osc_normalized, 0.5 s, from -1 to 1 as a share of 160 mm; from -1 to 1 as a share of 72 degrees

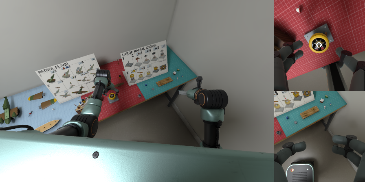R 459 -265 318, 60 -5 -80, 1 -100 8, 48, tips 0 -34 129, 12 32 130, -12 31 131. L 526 241 99, 0 0 -100, 1 -100 0, 69, tips 0 44 145, 12 -43 147, -12 -43 147. Base. Camera 120 5 863, 50 4 -86, 8 -100 0

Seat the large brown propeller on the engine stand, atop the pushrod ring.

[0.000, 0.000, 0.000, 0.000, 0.000, 0.000, 0.24, 0.000, 0.000, 0.000, 0.000, 0.000, 0.000, 0.000, 0.000, 0.000, 0.000, 0.003, 0.080, 0.000, 0.000, 0.000, -0.14, 0.000, 0.012, 0.003, 0.000, -0.020, 0.003, 0.000, -0.014, 0.003, 0.000, 0.000, 0.000]
